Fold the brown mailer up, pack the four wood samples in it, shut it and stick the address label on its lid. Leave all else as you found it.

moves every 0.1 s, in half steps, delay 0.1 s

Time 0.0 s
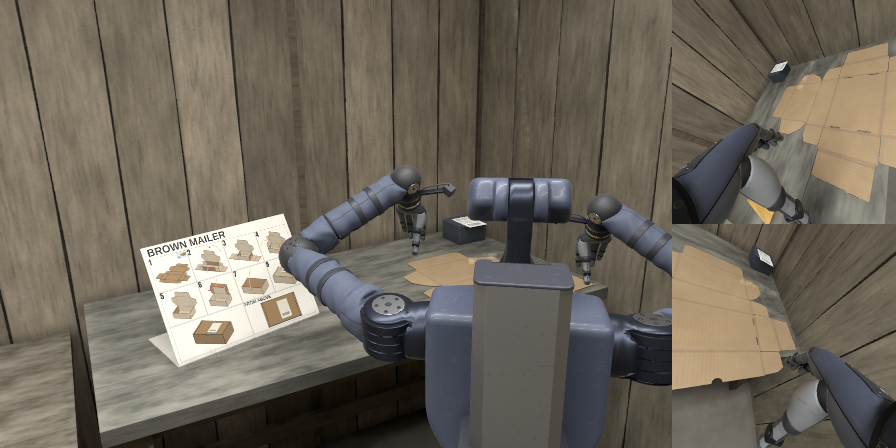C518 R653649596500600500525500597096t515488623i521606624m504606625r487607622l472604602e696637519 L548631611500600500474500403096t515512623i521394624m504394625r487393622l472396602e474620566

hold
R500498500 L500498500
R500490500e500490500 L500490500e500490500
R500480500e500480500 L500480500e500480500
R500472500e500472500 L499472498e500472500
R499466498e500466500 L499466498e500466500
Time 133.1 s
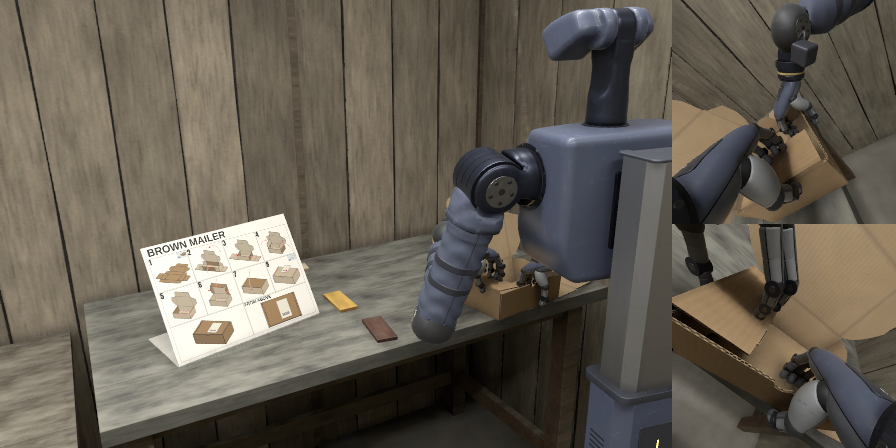C518 R631679625500600500452500588047t515515624i521577625m504577625r487579622l472580609e709641559 L597662616521596516419526447039t517477624i521424625m504422625r487425622l472424610e545646527

Rm501502500 Lt501470490i499518496m500512498r500505500l500505500
Rt500501500i501502500
Ri501502500 Lt501473492i500517497m500510499
L503518501t501480495i500511498m500507499
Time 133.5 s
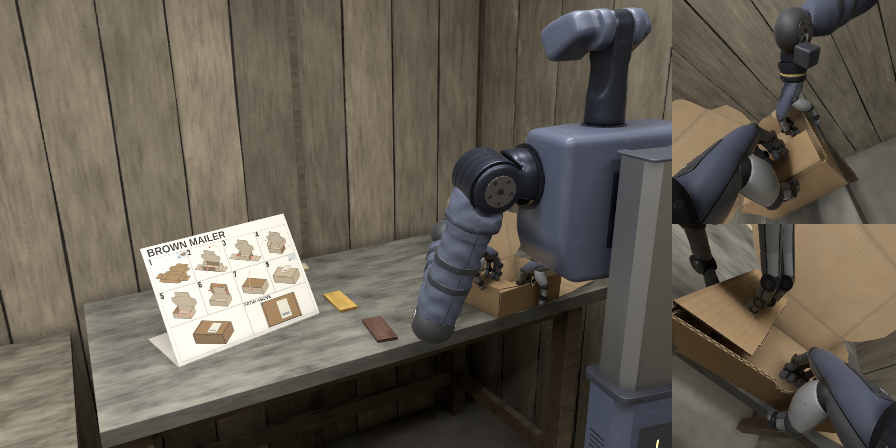C518 R631679625501600499452501588048t515515624i521578625m505578625r487579622l472580609e708641559 L597662616519597514419524447037t516478624i520426625m504425624r487430622l472428610e546645528

R500510500496500497500 L501532497492500511500t500489498i501506500m500504500
R499516498494500496500 L499552494486500518500t500492498i501504500m500503500
R499520498494500496500m499500500 L498570492482500522500t500494499i501502501m500502501
R500524496491500495500i501501501 L495588489478502524500t499495499i501502501
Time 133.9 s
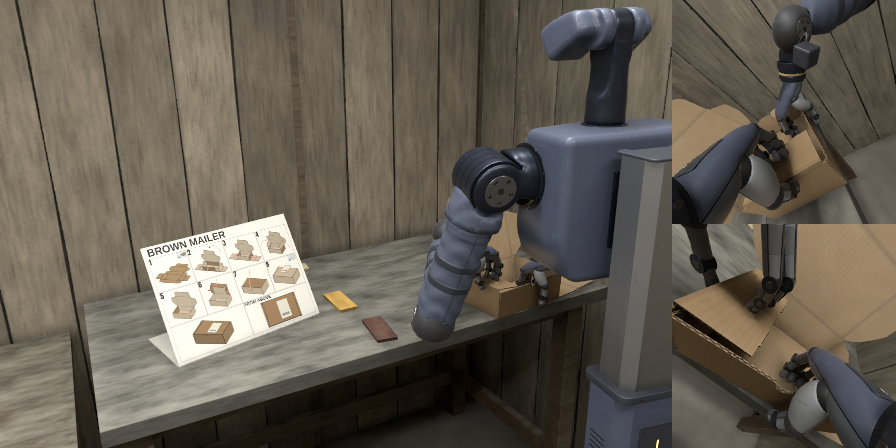C518 R631679624501600499452502588048t515516624i521579625m505579625r487579622l472580609e708641559 L597662616516598513418520446038t516479624i520426624m504425624r487431621l472429610e546645530

R499526498t500501501 L494598487476502524500t500492499i501504501
R499506512500500500500i502499501m500498501 L499506512498500501500t500489498i501505501m500503501
Ri502498500m500499500
Li501506500m500504500r500501500l500501500
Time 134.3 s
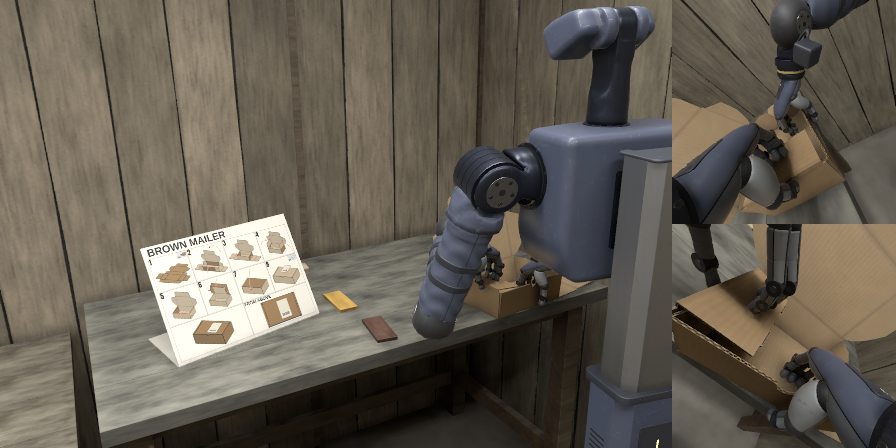C518 R631679625501600500453500588047t515516625i521578626m504578626r487579622l472580609e708642559 L597661617516598513418521446035t515477624i521428625m504427624r487431621l472429610e546645530

Ri501500500 Lt500493499m500503500r500502500l500502500
Rt500501499 Lt500492499
R502498499t500496499i501503500m500504500r500504500l500504500 L502510499498500501500
R505462497t500486499i501513500m500512500r500512500l500512499 L499508498503498492500t501496499i500502500m500501500r500498500l500498500
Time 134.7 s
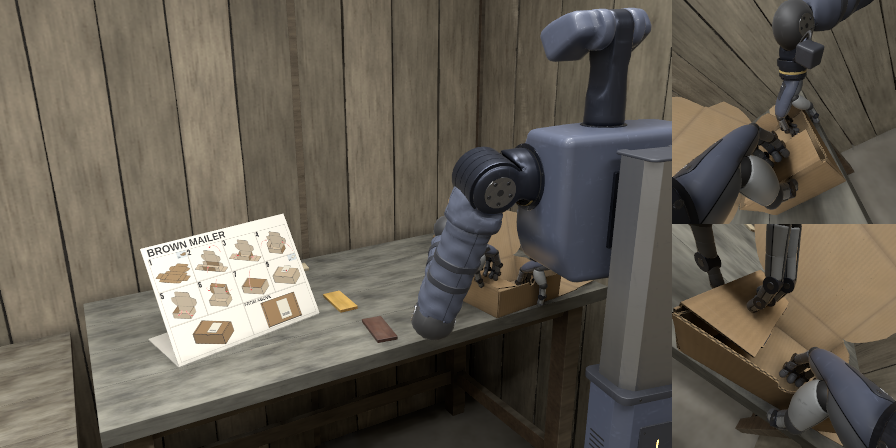C518 R631679625501600499453501588047t515517625i522579626m504578625r487579622l472580609e708641559 L597661618514598512418518446033t515476624i521429625m504428625r487432621l472430610e546645531

R510420498498500501500t500476499i500521499m500520500r500518500l500518496 L497506495507498486500t500502500i500497500m500497500r500493500l500493500
R514412507498500505500t500479500i499521499m500522500r500521500l500517494 L499504494510496484500t500508501i500494501m500495501r500490500l500491500
R514428516496500511500t500486499 L499502494511496482500t500509501l500493500
R510454522492498521500r500507499 L497500495511496482500t500506500m500497501
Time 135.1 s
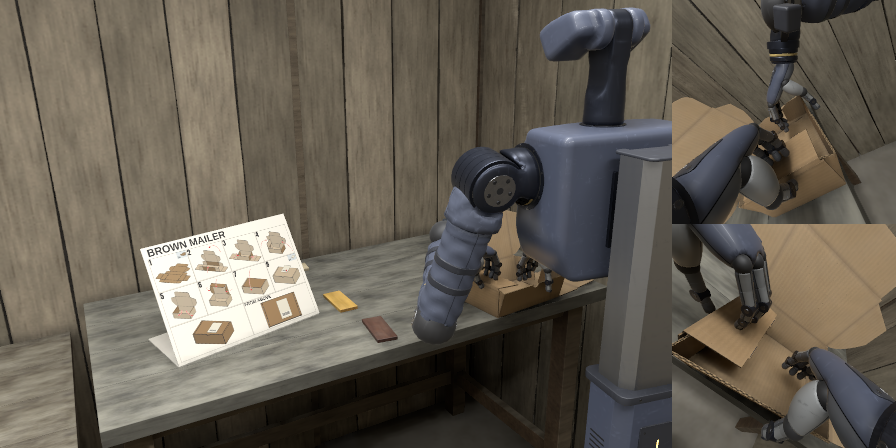C518 R633664626498600498453501588095t515492624i522603625m504601626r487601622l472600604e710639564 L597661617524595518422530446041t515480624i521424626m504424625r487424622l472422610e546646524

R505476524490498531500t500499500i499500500 L496500495509496482500t500502500i500499500m501498500
R502486523489500534500
R502486523490500536500
R502486523490498536500
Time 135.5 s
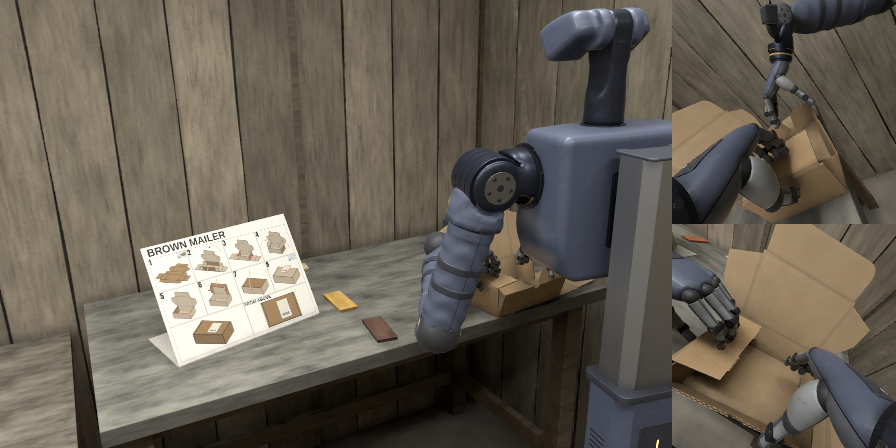C518 R633657631476597490452497588096t515489624i521604625m504605625r487605621l472603603e714637564 L597661617533591524426541446047t515484625i521423626m504422625r487422622l472421610e547646520

R502488523490500536500 L502502499500500500500
R502488523490500536500
R501488522490500536500 Lm499500501
R501488522490500536500
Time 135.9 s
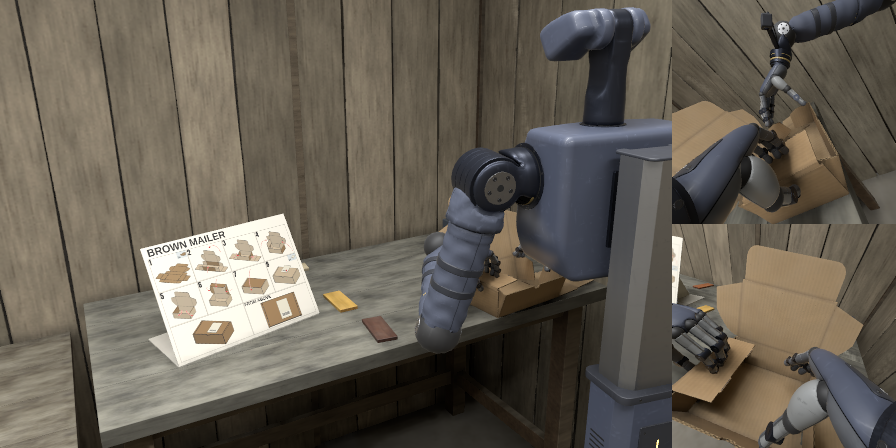C518 R632654636451585483453491588096t515490624i521604625m504605625r487605621l472603603e717636563 L597661616533591524426541446047t515484625i521423626m505422625r487422622l472421610e547646520

R501488522490500536500
R504492522490500536500 Lm500501500
R506496522490500536500
R508502518490500536500
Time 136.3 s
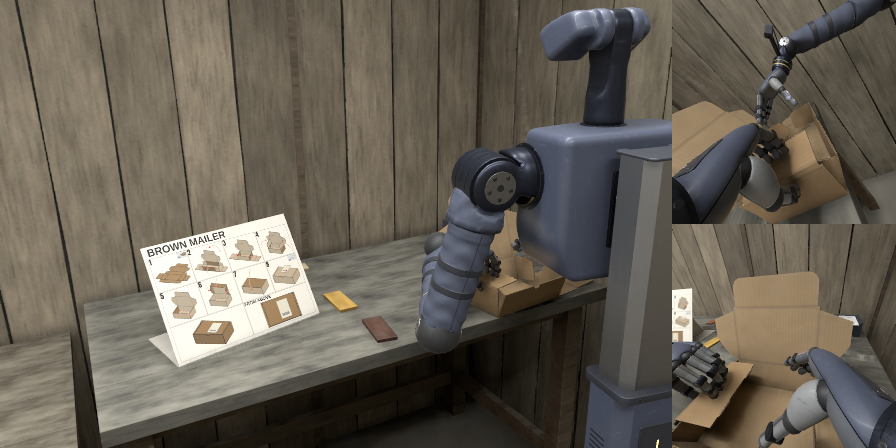C518 R632651641430567477456485589096t515490624i521604625m504605625r487605621l472603603e715637562 L597661616533591524426541446047t515484625i521423626m504422626r487422622l472421610e547647520

R514510516490498536500
R518516514490498536500
R519520513490500536500
R521522512489500534500
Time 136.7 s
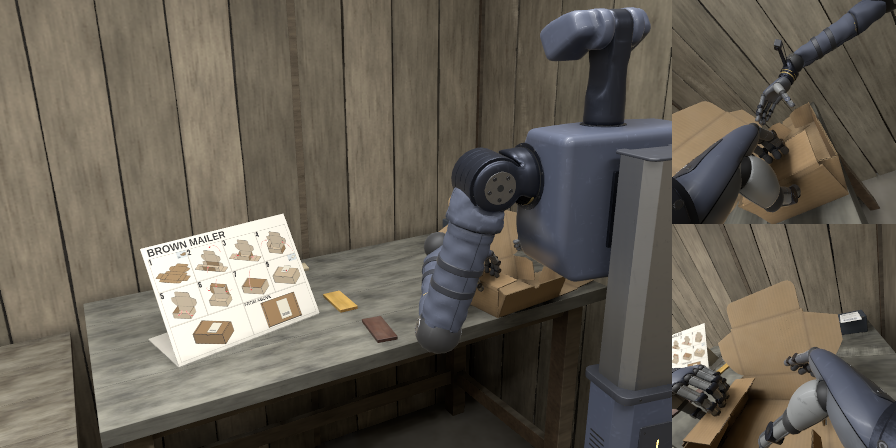C518 R635652644415544472460480590096t515490624i521604625m504605625r487605621l472603603e708641561 L597661616533591524426541446046t515484625i521423626m504422626r487422622l472421610e547647520

R520522510490500531500t500503501i500497501m500497500r500497500l500498501 Lm500501500
R512522507496500520500t500505501i500498501m500499500 Lm500501499
R504522503t500502501i500498501m500497500
R500520500t500504501i500499500m500499500
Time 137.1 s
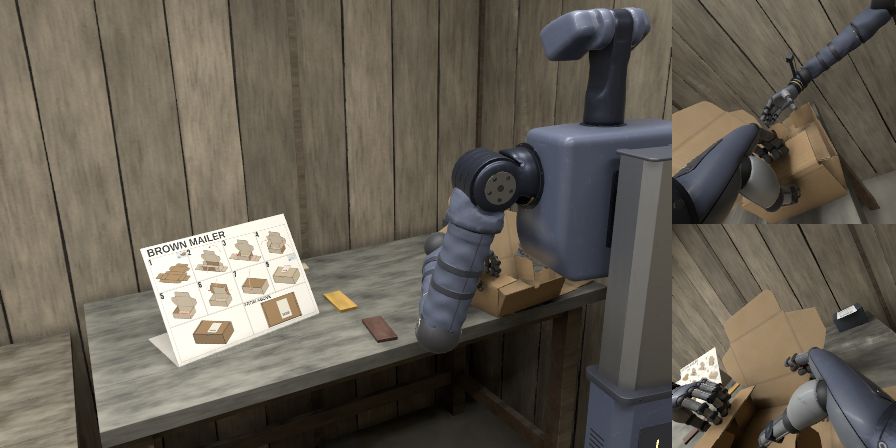C518 R638656646408525470464478591094t515493625i521602626m504603625r487602621l472601604e703643562 L597661616533591524426541446046t515484625i521423626m504422625r487422622l472421610e547647520

R497518499500498500500t500502500m500497500r500496500l500501500 Lm500501500
R498514501503498501500t500511500i500492500m500489500r500488500l500494503
R498510501503500501500i500489500m500488500r500487500l500492504
R498508501t500509499i500490499m500488500r499487500l500490504
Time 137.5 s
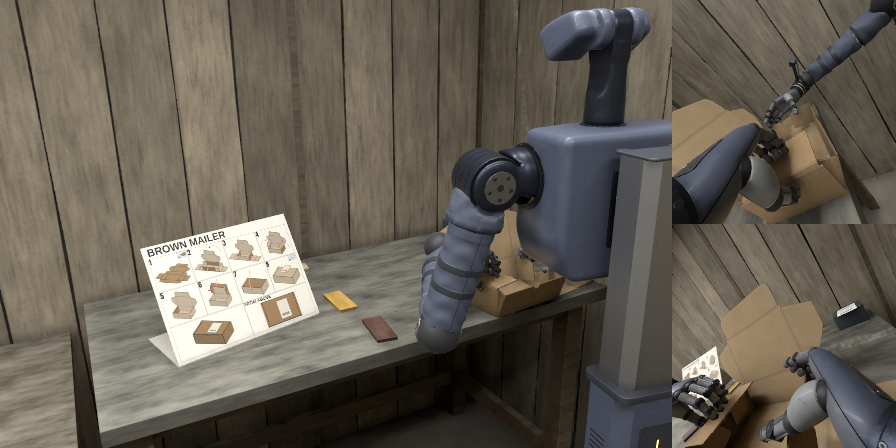C518 R638659646408525470464476590079t515501625i521595626m504595625r488594621l472597606e701643562 L597661616533591524426541446046t515484625i521423626m504423625r487422622l472421610e547646520

R498508501503500501500t500508499i500490499m500490500r499494500l500489502
R498510501t499504500i500496500m500495500r499495500l500495501
R497510499501500502500m501500500l500496500 Lm500501501
R497512499501500502500t499506500i500496500m500499500
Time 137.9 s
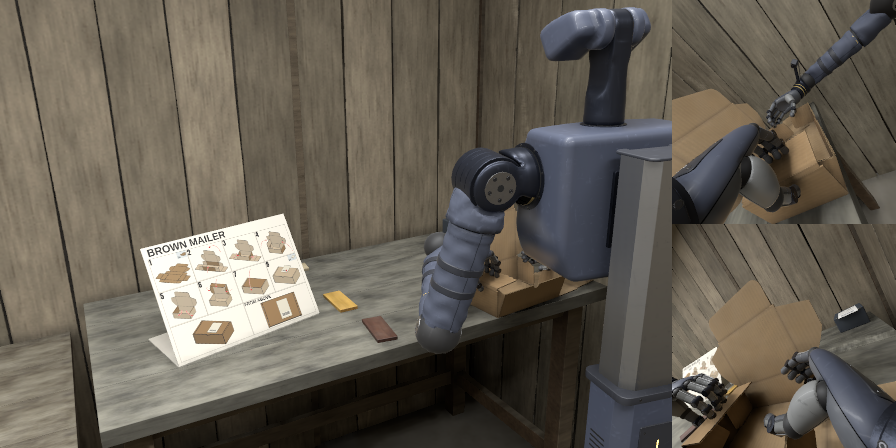C518 R638660646408525470464473589060t517510624i521585625m504584625r489584621l472587609e700643563 L597661616533591524426541446046t515484625i521423626m504423625r487422622l472421610e547646520

R499514498501500502500t499512499i500493500m500497500
R500514500503500501500t499514498i500492499m500495499
R498514501t498508499i500494500m500496500 Lm500499500
R498514501500500500500t498499500i500499500m500498500
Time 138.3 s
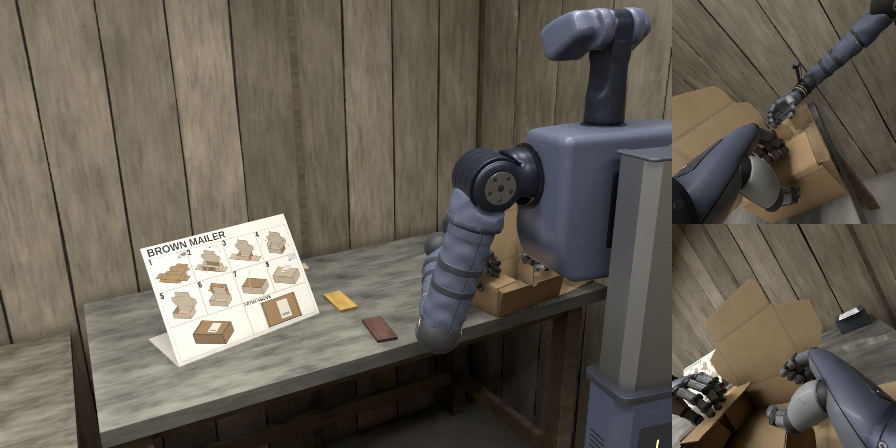C518 R637661646407524471465470589041t518523623i521578625m504581625r490583621l473585609e699644563 L597661616533591524426541446046t515484625i521423626m504424626r487422622l472421610e547646520

R498516501501500502500t498495500
R496518502t498494501r498499500l500499500
R496520502498500501500t497493501m500499500r499498500l500497500
R497522499498500501500t496492501i500501500r499497500l499496500
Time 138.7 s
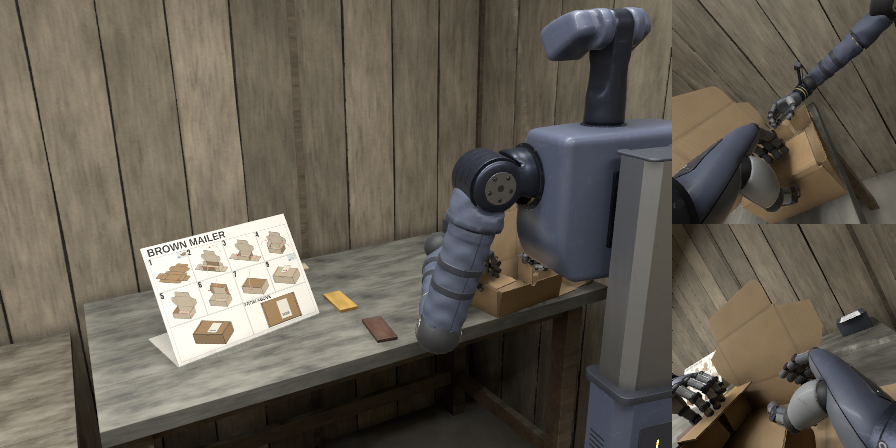C518 R637661646407523472465468588041t519522624i521578625m504580625r490582621l473584609e697644563 L597661616533591524426541446046t515484625i521423626m504423626r487422622l472421610e547646520

R499522498498500501500r498497500
Rt494493500l498497501
Rt493492500r497499500
Rt492491499r496499500
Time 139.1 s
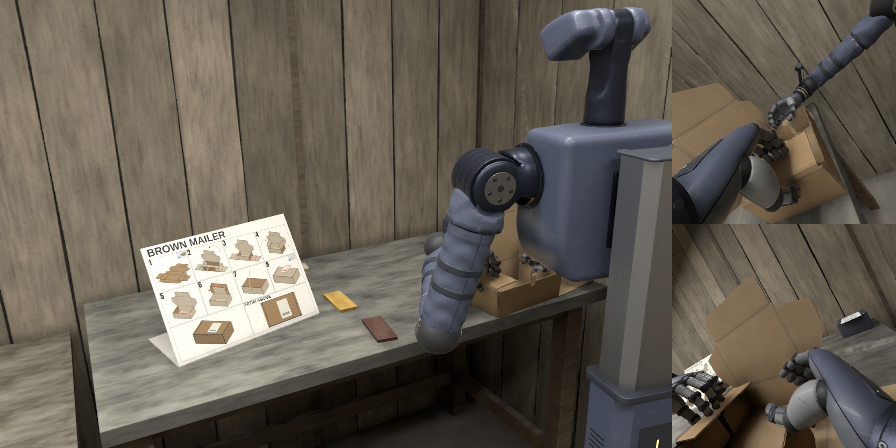C518 R637662646407523472466466588043t520521624i521578625m504579625r491579621l473581609e697644563 L597661616533591524426541447046t515484625i521423626m504423625r487422622l472421610e547646520

Rt491490499
Rt490490499r496499500
Rt490491499r496499500
Rt489491499r495500500l499500500 L501502506
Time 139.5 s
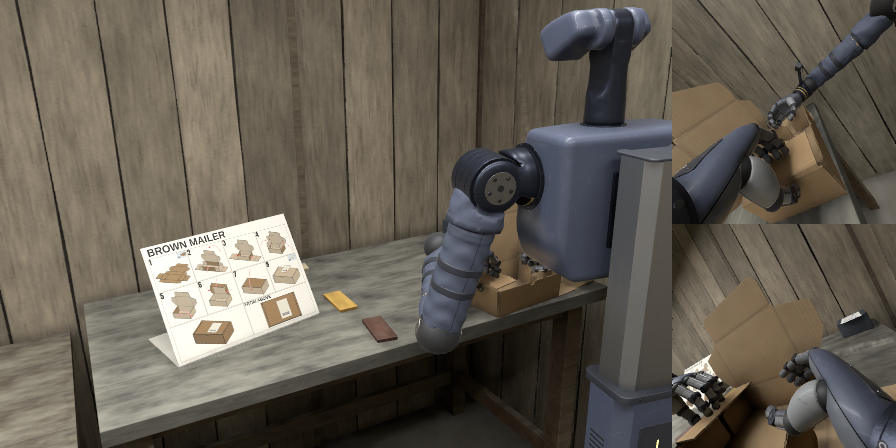C518 R637662646407523472466466588046t518517624i521578625m504579625r490578621l472580609e697644563 L597661616533591524426541447046t515484625i521423626m504423625r487422622l472421610e547646520

L502504508
Rt490491499r495500500 Lm500500499
Rt490491499r495500500l500501500
Rr495500500
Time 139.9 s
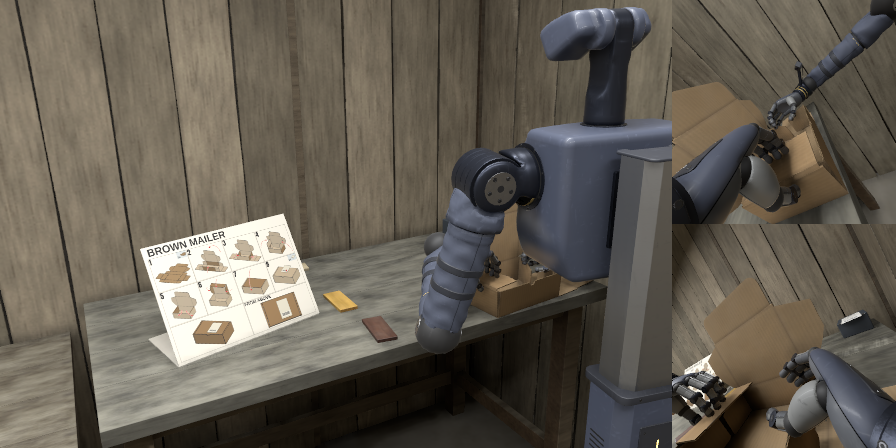C518 R637661646407523472466466588048t516516624i521578625m504579625r488578622l471580609e697644563 L597661616533591524426541447046t515484625i521423626m504423625r487422622l472421610e547646520

Rr495500500l501501500
Rt491492499r495500500 Lm500500501
Rl502502500
L501506506t500506500i500494500m500494501r500494500l500494500
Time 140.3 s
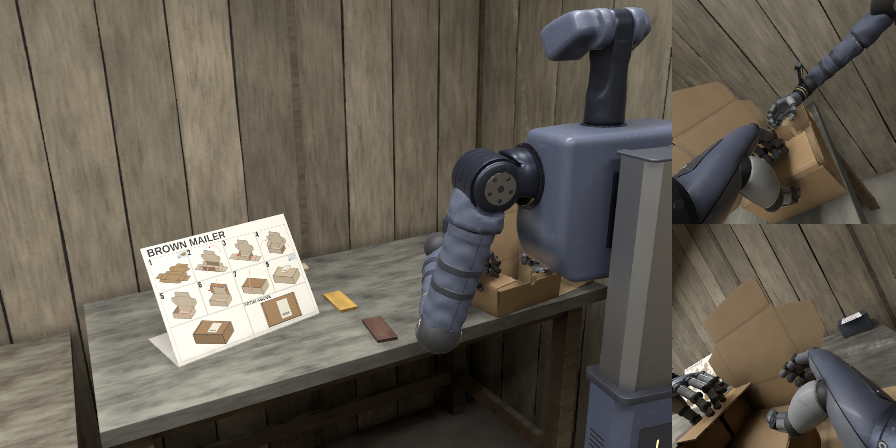C518 R637661646407523472466466588050t515514624i521578625m504579625r488579622l471580609e697644563 L597661616533591524426541447046t515484625i521423626m504423625r487422622l472421610e547646520

Rt491494499l503502500 L502512510495500504500m500492500l501494500
L504518514493500508500m500493500
Rt492495499 L505518515493500510500m500496500
Rr495500499l504502499 L504518514492500511500t500498500m500501500r500503500l500503500
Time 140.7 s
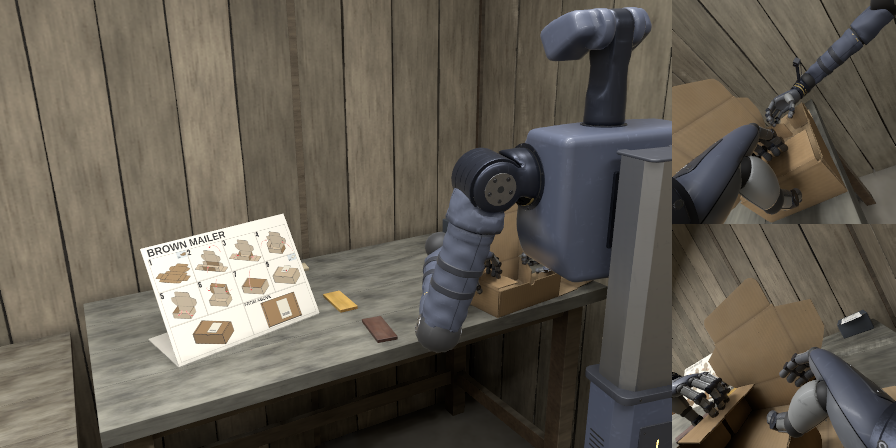C518 R637661646407524472466466588050t514514625i521578625m504579625r488579622l471580610e697644563 L597664617530593521425537445058t515489625i521417626m504415625r487417622l473415610e547646523

Rl504503499 L503518512492502511500t501489499i500504500m500503500
Rt493495499 L502518510492504511500t501490499r500504500l500504499
L502518508493506512500m500503500r500503500
Rt493495499r495499500l504502499 L502516508493506512500t500504501m500504500r500501500
